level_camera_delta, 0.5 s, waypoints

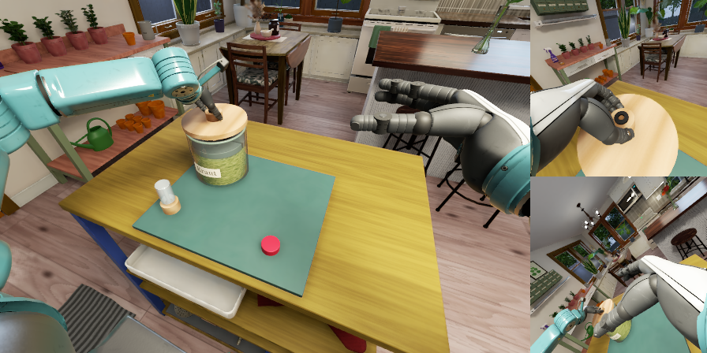R 133 124 264, -83 7 55, 55 3 83, 96, tips 15 -12 123, 21 106 124, 4 106 125. L -144 304 601, 37 86 35, 61 6 -79, 38, tips 15 -18 124, 21 -71 125, 4 -70 125. Camera 531, 0 68 74, 100 0 0

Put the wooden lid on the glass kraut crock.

R500500500 L500513500500500501486t500485498i500509498m500505499
